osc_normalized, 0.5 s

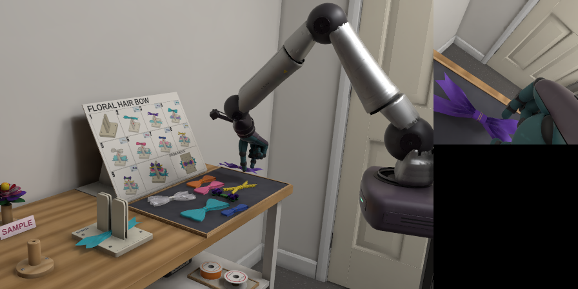R 497 -209 63, 0 0 -100, -36 -93 0, 17, tips 15 24 125, 15 69 126, 7 44 66, -10 41 59, -22 41 53. Base. Camera 246 1155 489, 25 -94 -25, -96 -27 5

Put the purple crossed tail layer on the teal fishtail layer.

[0.260, 0.596, 0.124, -0.003, 0.000, 0.553, 0.95, 0.000, 0.000, 0.000, 0.001, 0.006, 0.000, 0.000, 0.001, 0.007, 0.000, 0.000, 0.000, 0.000, 0.000, 0.000, 0.000, 0.000, 0.000]
